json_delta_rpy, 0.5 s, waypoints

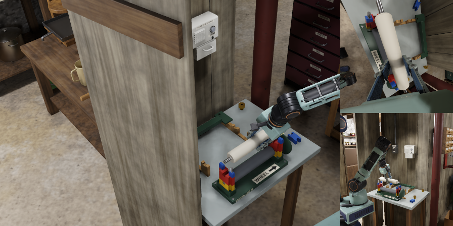R 464 110 952, 45 6 -89, 88 13 45, 43. Base. Camera -433 871 2114, 69 -32 -65, -48 -87 -8

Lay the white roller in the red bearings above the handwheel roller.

{"arm": {"position": {"x": 0.1, "y": -0.2, "z": -23.8}, "rotation": {"roll": 0.3, "pitch": 0.0, "yaw": -0.1}, "grip": 0.24}, "base": {"forward": -0.2, "left": 0.2, "turn_left": 0.0}}
